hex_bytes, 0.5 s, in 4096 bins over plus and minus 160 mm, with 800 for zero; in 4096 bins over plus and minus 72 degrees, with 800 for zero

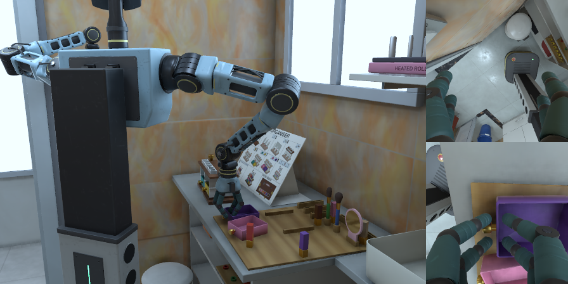R 48 525 1237, 0 100 0, 95 0 30, 13, tips 18 -15 131, 19 14 131, -19 15 132, -19 -14 131. L -496 117 1588, 0 100 0, 93 0 -36, 112, tips 19 66 131, 19 -66 131, -19 -66 131, -19 66 131. Base. Camera 568, 0 21 98, 100 1 0

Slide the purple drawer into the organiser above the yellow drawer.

800800800800800800FFF8008828028007917F680078580280086E801800800800800800800000800800800800800800800800800800800800800800800
